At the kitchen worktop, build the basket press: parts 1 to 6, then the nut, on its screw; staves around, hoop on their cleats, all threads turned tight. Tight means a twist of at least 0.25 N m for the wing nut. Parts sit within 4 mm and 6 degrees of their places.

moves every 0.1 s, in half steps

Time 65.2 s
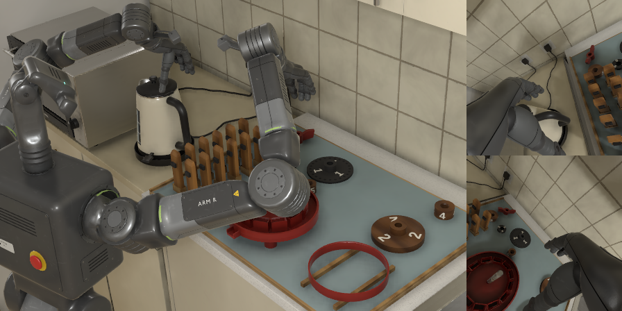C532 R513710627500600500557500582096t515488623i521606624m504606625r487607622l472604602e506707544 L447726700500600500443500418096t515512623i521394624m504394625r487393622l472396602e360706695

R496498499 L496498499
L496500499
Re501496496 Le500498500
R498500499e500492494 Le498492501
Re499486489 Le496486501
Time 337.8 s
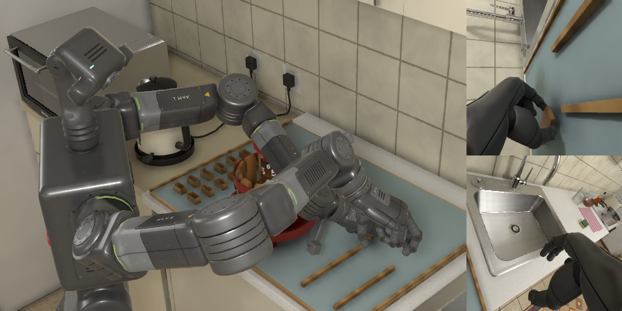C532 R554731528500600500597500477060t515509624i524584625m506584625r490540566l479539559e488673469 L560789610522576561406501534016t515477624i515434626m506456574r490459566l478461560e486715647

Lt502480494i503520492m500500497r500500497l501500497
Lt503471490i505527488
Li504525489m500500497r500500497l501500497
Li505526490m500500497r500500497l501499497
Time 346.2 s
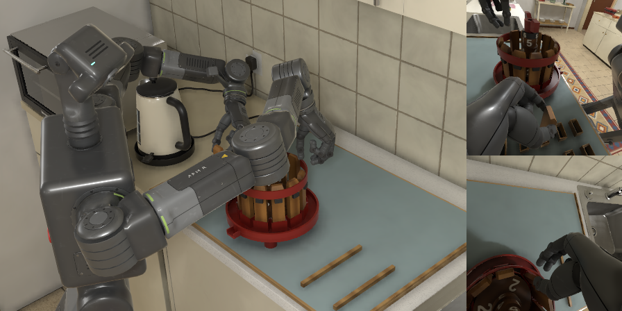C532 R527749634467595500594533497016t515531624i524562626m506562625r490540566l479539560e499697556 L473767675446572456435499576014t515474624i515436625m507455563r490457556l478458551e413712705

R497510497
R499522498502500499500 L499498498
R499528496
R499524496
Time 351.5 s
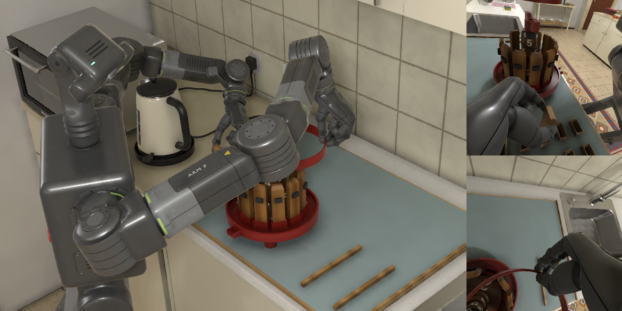C532 R538729618469595502595531498000t514539624i523550625m505552624r490542556l478542551e503686542 L473767675446572456435499576014t515474624i515436625m507455563r490457556l478458551e413712705

R564514406
R557532414500500500500
R551556423
R546572430
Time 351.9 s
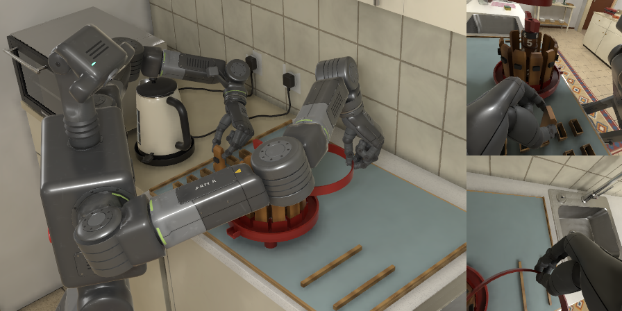C532 R551735601469595502595531498000t514539624i523550625m505552624r490542556l478542551e508690528 L473767675446572456435499576014t516474624i515436625m507455563r490457556l478458551e413712705

R543584433
R541586435
R540584437500502500500
R539584440
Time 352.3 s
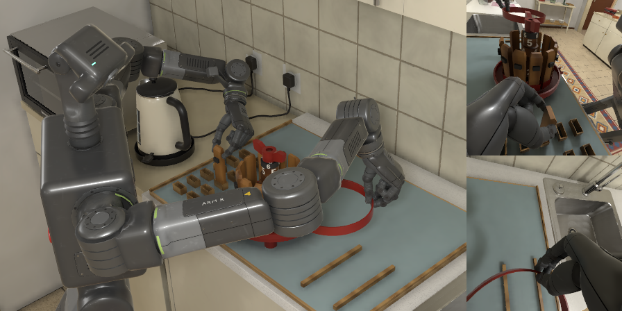C532 R560752589469595502595531498000t514539624i523550625m505552624r490542556l478542551e511699518 L473767675446572456435499576014t516474624i515436625m507455563r490457556l478458551e413712705

R535582448500500500500
R529580456
R517568467
R510552480
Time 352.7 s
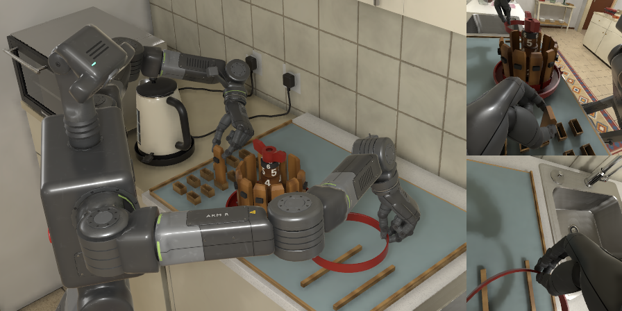C532 R566769580470595502595530498000t514539624i523550625m505552624r490542556l478542551e512708513 L473767675446572456435499576014t516474624i515436625m507455563r490457556l478458551e413712705

R503526490
hold
hold
hold
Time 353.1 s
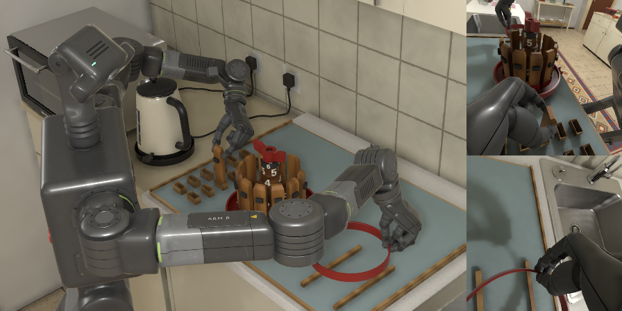C532 R567773579470595502595530498000t514539624i523550625m505552624r490542556l478542551e512710513 L473767675446572456435499576014t516474624i515436625m507455563r490457556l478458551e413712705

hold
Lt501486497i502514496
Lt499500500i500501500
Lt500501500i500499500
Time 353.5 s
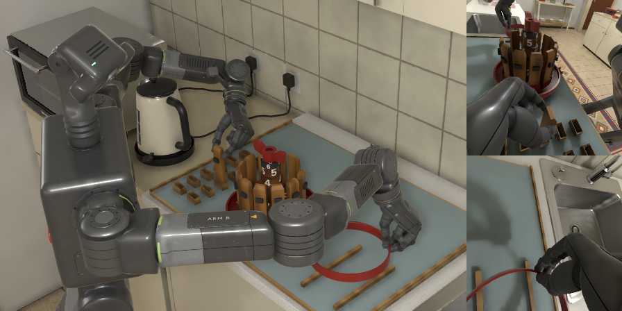C532 R567773579470595502595530498000t514539624i523550625m505552624r490542556l478542551e512710513 L473767675446572456435499576016t515476624i515435626m507455563r490457556l478458551e413712705

Lt500501500i500498500
Lt500501500i500498500
Lt500502500i500498500
Lt500507500i500491500m500501504r500501504l501502502
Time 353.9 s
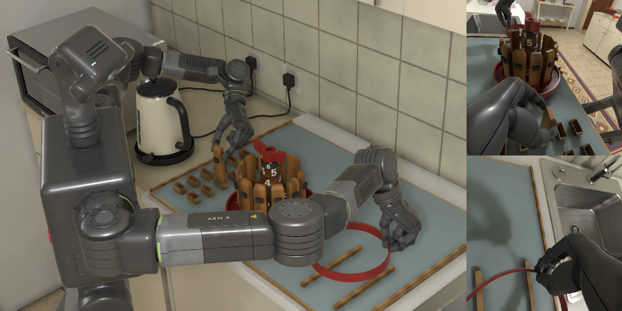C532 R567773579470595502595530498000t514539624i523550625m505552624r490542556l478542551e512710513 L473767675446572456435499576020t515478624i515432626m507455563r490457556l478458551e413712705

Lm500501506l501502503
Lt500504500m500500506r500502507l501502506
Ri495481490m499481488r500501500 Lm500500506
Lm500500505r500500503l500501503
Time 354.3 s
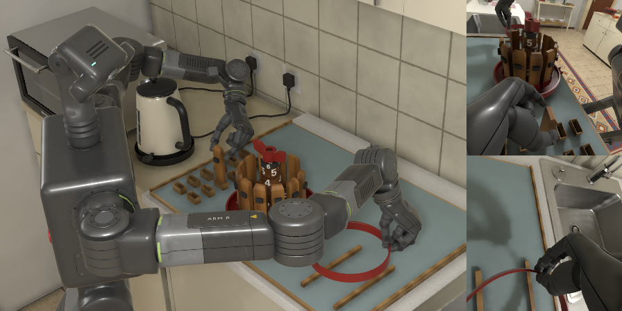C532 R567773579470595502595530498000t514539624i523550625m506552625r490543556l478542551e512710513 L473767675446572456435499576028t515483624i515424626m507456571r490459563l479461557e413712705

Lm500501504r500500502l500500502
L499486498t500499500r500500502l500500502
L499466498502502499500
L497450497504510495500r500500502
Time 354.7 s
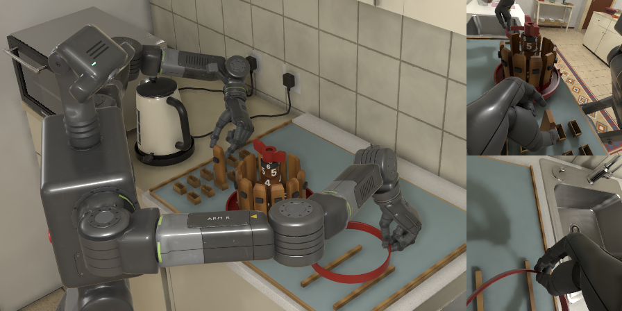C532 R567773579470595502595530498000t514539624i523549625m506552625r490543556l478542551e512710513 L473764675446573457436499577027t515483624i515424626m507457574r490459565l479461559e412711705

L497448495507520490500
L498456491508528486500
L498472491511532484500
L496484493509534484500
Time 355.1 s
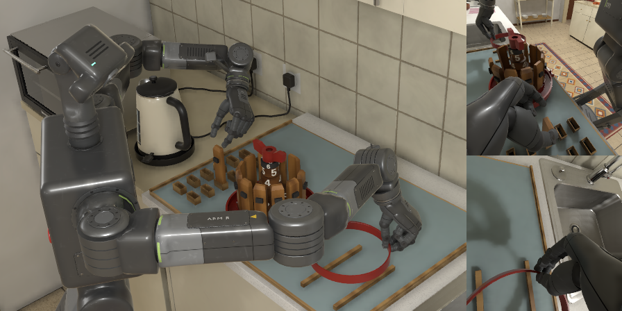C532 R567773579470595502595530497000t514539624i523549625m506552625r490543556l478542551e512710513 L473757675447580472452499588027t515483624i515424626m507457574r490459566l479461559e413710705

Re501500504 L496490493509534484500e517488499
L496492493507534481500
L496492493507534481500
L493492494505534481500
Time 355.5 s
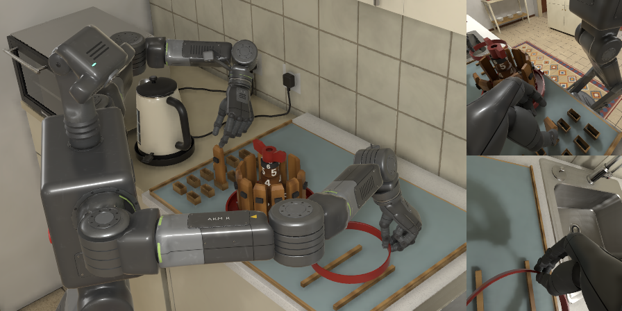C532 R567773579470595502595530498000t514539624i523549625m506552625r490543556l478542551e512710513 L473756674453587488474499596027t515483624i515424626m507457574r490459566l479461559e416708704

L495492495503534480500
L495492495503534480500
Rt509540475m498480487 L495492495502534480500
L493492494502534480500
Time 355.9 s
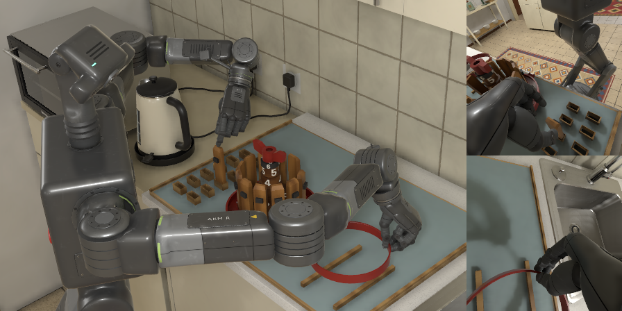C532 R567773579470595502595530498000t514539624i523549625m506552625r490543556l478542551e512710513 L473755674464593499497499600027t515483624i515424626m507457574r490459566l479461559e417707704

L493494496500534479500
L493494496499534481500
L493494496497534481500
L495492496495534480500
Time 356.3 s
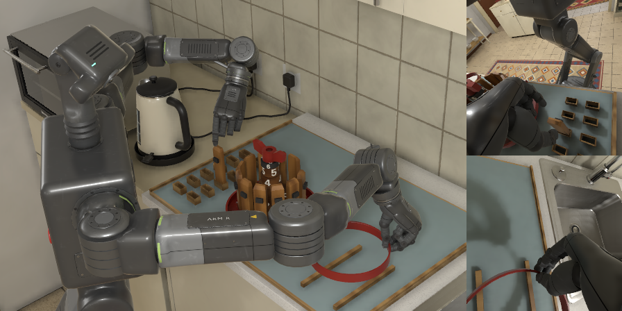C532 R567773579470595502595530498000t514539624i524550625m506552624r490543556l478542551e512710513 L472754674478597505521499598027t515483624i515424626m507457574r490459566l479461559e416707704

L495494496495532480500
L494494498495532482500
L492494498493534481500
L492494498490534483500e496494499
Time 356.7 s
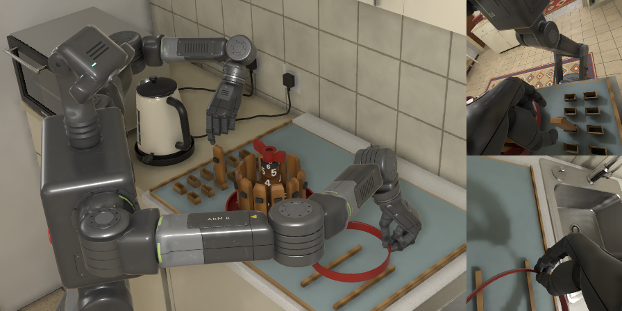C532 R567773579470595502595530498000t514539624i523550625m506552624r490543556l478542551e512710513 L472754674493600504543499590027t515483624i515424626m507457574r490459566l479461559e415707704

L494494498490534483500
L496492499490534483500
L494494498488534484500
L494498498488534484500
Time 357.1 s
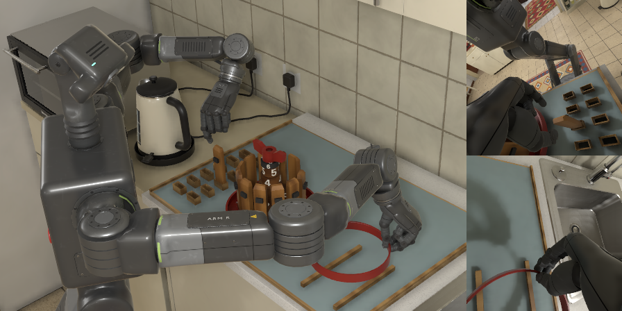C532 R567773579470595502595530498000t514539624i524550625m506552624r490543556l478542551e512710513 L472753674504600497562500578027t515483624i515424626m507457574r490459566l479461559e414707704

L494504498487534486500
L496516501489530489500
L496528501490522491500
L498530499493514494500
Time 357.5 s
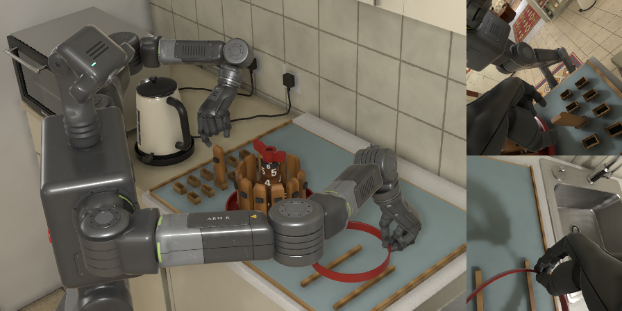C532 R567773579470595502595530498000t514539624i524550625m506552624r490543556l478542551e512710513 L471757674511599488576500565027t515483624i515424626m507457574r490459566l479461559e413708705

hold
hold
hold
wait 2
Lt500495500i500506500
